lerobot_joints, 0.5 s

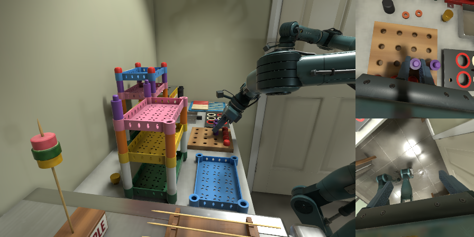R joints 111 72 -96 126 -76 98 -126, 347 -288 233, 0 0 -100, 0 -100 0, 110. L joints 84 14 -108 89 -132 73 98, 557 36 50, 56 10 -82, 18 -98 0, 21. Torso joints 340. Base. Camera 348 751 379, 45 -82 -36, -88 -48 -2
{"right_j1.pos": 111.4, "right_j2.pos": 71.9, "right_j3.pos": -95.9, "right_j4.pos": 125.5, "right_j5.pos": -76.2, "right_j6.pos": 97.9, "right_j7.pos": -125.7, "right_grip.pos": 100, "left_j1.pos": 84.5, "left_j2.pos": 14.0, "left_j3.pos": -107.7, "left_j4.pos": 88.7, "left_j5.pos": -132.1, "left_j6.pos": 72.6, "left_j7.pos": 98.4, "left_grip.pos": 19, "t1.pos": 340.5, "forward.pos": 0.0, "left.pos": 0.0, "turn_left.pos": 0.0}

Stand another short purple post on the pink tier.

{"right_j1.pos": 111.4, "right_j2.pos": 71.8, "right_j3.pos": -95.9, "right_j4.pos": 125.5, "right_j5.pos": -76.2, "right_j6.pos": 97.9, "right_j7.pos": -125.7, "right_grip.pos": 100, "left_j1.pos": 88.2, "left_j2.pos": 17.5, "left_j3.pos": -105.3, "left_j4.pos": 93.4, "left_j5.pos": -129.0, "left_j6.pos": 75.4, "left_j7.pos": 96.5, "left_grip.pos": 0, "t1.pos": 340.5, "forward.pos": -0.1, "left.pos": 0.1, "turn_left.pos": 0.0}
